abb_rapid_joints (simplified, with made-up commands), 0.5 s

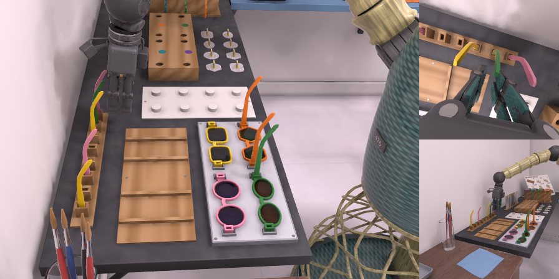R joints 134 25 46 98 -56 -64 53, 780 -86 83, 13 0 -99, -1 -100 0, 20. Torso joints 422. Camera 695 738 640, -11 -77 -63, -99 9 6
MoveAbsJ [134.4,24.6,46.4,97.7,-56.4,-63.9,52.5], v10, fine, tool0;
g_MoveTo 20.0;
Set_torso [422.1];

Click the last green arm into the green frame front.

MoveAbsJ [129.5,21.5,47.3,86.4,-55.6,-66.0,46.7], v150, fine, tool0;
